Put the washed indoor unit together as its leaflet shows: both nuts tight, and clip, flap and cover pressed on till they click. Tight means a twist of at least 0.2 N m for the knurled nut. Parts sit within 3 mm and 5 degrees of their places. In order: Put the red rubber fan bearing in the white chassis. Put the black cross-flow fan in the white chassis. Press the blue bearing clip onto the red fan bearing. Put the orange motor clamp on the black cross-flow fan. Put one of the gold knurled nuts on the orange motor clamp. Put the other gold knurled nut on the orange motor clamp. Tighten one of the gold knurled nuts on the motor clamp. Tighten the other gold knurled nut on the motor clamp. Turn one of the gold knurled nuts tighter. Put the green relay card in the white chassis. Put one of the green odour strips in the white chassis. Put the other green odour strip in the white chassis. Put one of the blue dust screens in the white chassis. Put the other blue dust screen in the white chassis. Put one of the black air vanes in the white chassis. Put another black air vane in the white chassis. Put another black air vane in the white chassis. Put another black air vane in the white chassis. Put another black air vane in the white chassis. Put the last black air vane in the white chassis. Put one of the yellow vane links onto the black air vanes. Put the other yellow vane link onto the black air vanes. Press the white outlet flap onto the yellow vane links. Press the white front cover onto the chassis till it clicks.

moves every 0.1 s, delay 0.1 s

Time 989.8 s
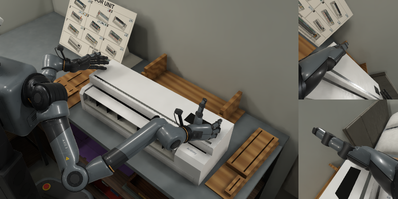C544 R556733462525537589595508470059t624525544i529606623m506595627r483602623e438738400 L442728537589509456460468414028t558397574i533357596m506347601r479360601e310753533

R504515500 L507515505r499488484
R504507500 L506508505r499489485
R504498500 L505500505r499488484
R503489499e506490494 L503492506r499488483
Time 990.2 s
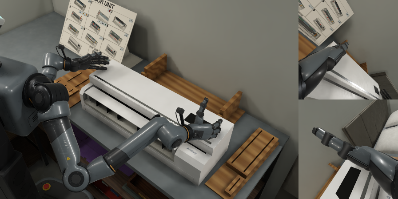C544 R556733462523538589595512470059t624525544i529606623m506595627r483602623e439738399 L443727537589510455461464415028t558397574i533357596m506347601r478358600e311753534

R504483490503500502500e503489492 L496486510496499501500r499489483
R504482479506500498500e498492493 L488484514500500498500r499493488
R506492466508500495500 L481493521504500496500r501504506
R509504460509499494500 L479507526506499496500r501506510e469494501
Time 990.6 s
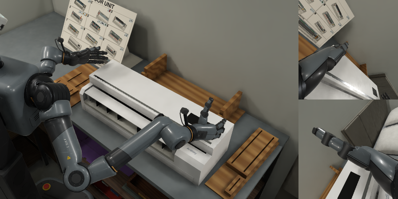C544 R558727456523533591594514471059t624525544i529606623m506595627r482602623e439734396 L441722542589509456462463415028t558397574i533357596m506347601r477345581e310750538

R508520470507499495500 L486522519505499497500r501507511
R504531484504500497500 L495531509r501506508
R499532496 L502530501500500499500
R495526502 L505523496
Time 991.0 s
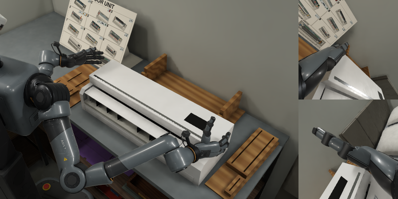C544 R561735445524523594596511473059t624525544i529606623m506595627r482603623e436736397 L436731549590508457461469413028t558397574i533357596m506347601r478354595e300750535

R495515503500500500500 L503514496
R497505502 L501505498
R496502504 L503502497
R494501506 L506501496
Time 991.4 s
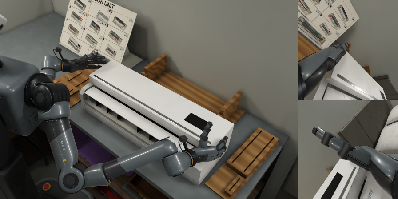C544 R559741446525523594596510472060t624525544i529606623m506597626r482603623e434739399 L437736547590508457461470413028t558397574i533357596m506347601r478355596e301753531

R492501507 L507500495
R491501509 L508500494m500501502
R490501510 L508500493m500501502
R491501511r500498500 L508500493m500502503r500502502
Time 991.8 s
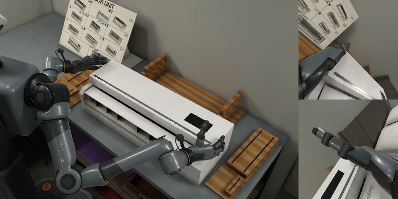C544 R557741447526524594595510471065t624525544i529606623m506607625r482607622e432740399 L440736545590509458463470412030t558397574i533357596m506343597r478354594e304754529

Rm500485502 Lm500504505r500503504
Lm500506507r500503504
Rr501493502 L504501497m500506508
Rr501493502 Lm500508510r501505506e499496509
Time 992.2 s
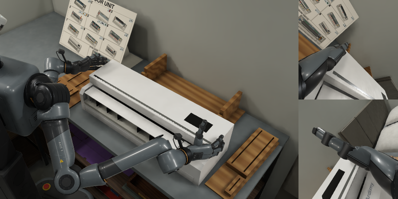C544 R556741448527524593595509471067t624525544i529606623m506612624r482610620e430740399 L441736545591510460465470411031t558397574i533357596m506342595r478352592e306755528

Rr501493502 Lm500509511r501506507
R496501508r501493502 Lm500508510r501506508
Rr501493502 Lm500508510r501506508
R496500508r501493502 L504499496m500509511r501507509
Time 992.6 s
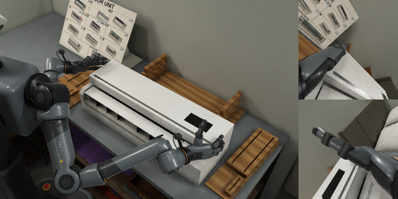C544 R556741448527524593595509471068t624525544i529606623m506612624r482610620e430740399 L441736545591510461465470411030t558397574i533357596m506343596r478353594e306755528

R496499508r501493502 L504498496m500510511r501508508
R496498508m500482503r501492502 L504497496m500510511r501509509
R496497508 L504496496m500510511r501508508
Lm500512512
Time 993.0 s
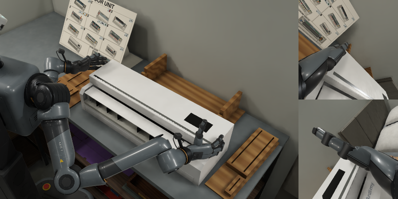C544 R556740448527524593595509470068t624525544i529606623m506612623r482611620e430740399 L441736545592511461466470411029t558397574i533357596m506345598r478355596e306755528

L504496494m500512513
Lm500512513
Lm500512513
Lm500513513r501507508
R496498508
Lm500514514
R496497508 L505495493
R495496508 L505494492m500514514r501507507
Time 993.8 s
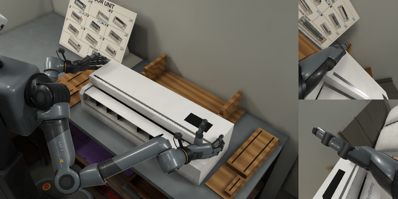C544 R556740448527524593595510470068t624525544i529606623m506612624r482611620e430740399 L441736546592511461466469411029t558397574i533357596m506346600r478356597e306755529

R495495508 L505493492
R495494508m500482503r501492503 L505493492m500515514
Lm500515515
hold
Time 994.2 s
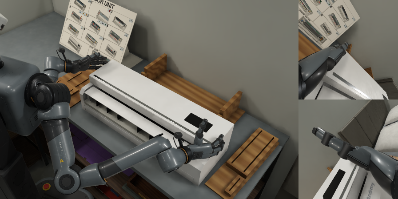C544 R556740448527524593595510470068t624525544i529606623m506612623r482611620e430740398 L441736546592511462467468411029t558397574i533357596m506346600r478356597e306755529

Rm500486502r501488504 Lm500515515r501507507
Lm500516515
hold
Rm500486502
R498500506 L505495492m500516515r501507507
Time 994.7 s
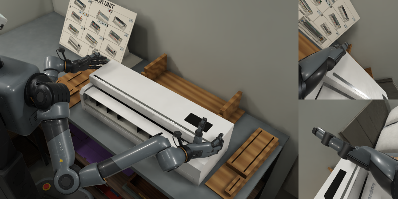C544 R555739448527524593595509470067t624525544i529606623m506610624r481613619e430740398 L441735546592511462467468411029t558397574i533357596m506346601r478356597e306755529

R500501504m499487502 L502496494m500516515
R503503502m499487502r501489503 L499498496
R506503499m499489502 L497499499m500516514r501506507
R508503496m499492501 L494498501
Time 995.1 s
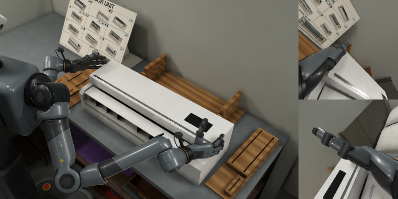C544 R556739447526524593595509471064t624525544i529606623m506605625r482608621e431740398 L439736547591510460465469412027t558397574i533357596m506349604r478359600e305755529

R510501494m498496501 L493496503m500512511r500503503
R511498493m500494501r500499501 L493494505m500509508r500498498
R511488491 L492487507m500507506r499495494
R510475490 L490477507m500491492r499494493
